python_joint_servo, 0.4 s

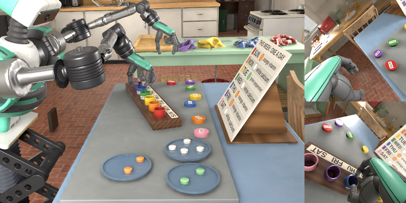R joints 113 12 -84 101 67 -90 78, 495 102 65, -8 -2 -100, 98 17 -8, 12, tips 18 28 107, 18 64 108, 6 45 65, -10 42 58, -21 41 52. L joints 130 76 -96 91 90 -72 10, 591 423 134, -1 0 -100, -100 9 1, 47, tips 15 -16 125, 24 -78 125, 6 -78 126, -10 -40 66, -22 -39 60. Torso joints 130. Base. Camera 592 -1100 434, -5 94 -33, 100 4 -3
right.servo_j([1.979, 0.209, -1.467, 1.759, 1.161, -1.566, 1.360])
right.gripper.move(0.012)
right.move_thumb(0.018, 0.028, 0.107)
right.move_index(0.018, 0.064, 0.108)
right.move_middle(0.006, 0.045, 0.065)
right.move_ring(-0.010, 0.042, 0.058)
right.move_little(-0.021, 0.041, 0.052)
left.servo_j([2.273, 1.334, -1.667, 1.583, 1.563, -1.248, 0.174])
left.gripper.move(0.047)
left.move_thumb(0.015, -0.016, 0.125)
left.move_index(0.024, -0.078, 0.125)
left.move_middle(0.006, -0.078, 0.126)
left.move_ring(-0.010, -0.040, 0.066)
left.move_little(-0.022, -0.039, 0.060)
torso.move(0.130)
base.move(0.000, 0.000, 0.000)

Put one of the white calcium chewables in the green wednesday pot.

right.servo_j([1.958, 0.410, -1.433, 1.848, 1.165, -1.537, 1.251])
right.gripper.move(0.016)
right.move_thumb(0.017, 0.025, 0.107)
right.move_index(0.017, 0.069, 0.107)
right.move_middle(0.006, 0.044, 0.073)
right.move_ring(-0.010, 0.041, 0.063)
right.move_little(-0.022, 0.040, 0.057)
left.move_thumb(0.015, -0.015, 0.125)
left.move_ring(-0.010, -0.041, 0.065)
